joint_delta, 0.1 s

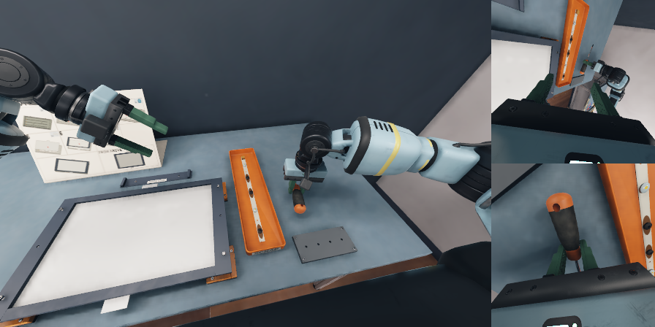R joints 104 50 -89 109 -98 85 74, 473 -240 45, 1 1 -100, 26 97 2, 27. L joints 105 47 -62 95 117 -77 48, 524 142 262, 0 -73 -68, 0 -68 73, 72. Torso joints 431. Base. Head -10 45. Camera 181 -15 494, 70 -13 -70, -18 -98 0

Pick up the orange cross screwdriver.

R533471544475582543572474 L499499500499500500499500 B500500500
